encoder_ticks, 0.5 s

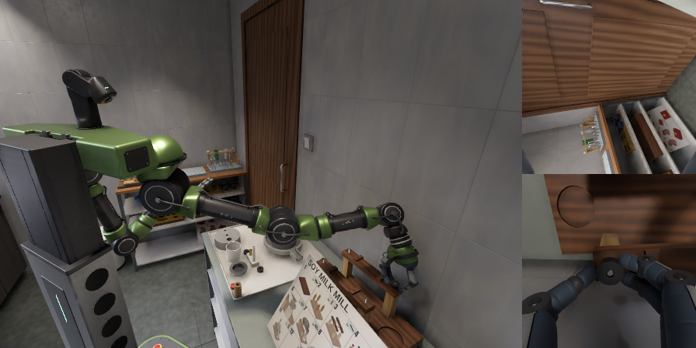R joints 61 64 37 -35 -82 -118, 379 -892 173, 0 0 -100, 55 83 0, 24, tips 0 -22 145, 12 19 146, -12 20 146. L joints -18 5 127 -2 -101 -2, 598 58 191, 90 -28 -33, -30 14 -94, 126, tips 0 103 127, 12 -102 129, -12 -102 129. Torso joints 558. Base. Camera -381 -786 805, 83 43 -36, 46 -89 -1
2744,2775,2471,1647,1120,701,24,0,-22,145,12,19,146,-12,20,146,1847,2109,3490,2030,898,2027,126,0,103,127,12,-102,129,-12,-102,129,558,0,0,2048

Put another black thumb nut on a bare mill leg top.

2777,2677,2669,1894,1233,226,25,0,-21,146,12,19,147,-12,19,147,1847,2110,3489,2031,898,2027,126,0,103,127,12,-102,129,-12,-102,129,558,0,0,2048
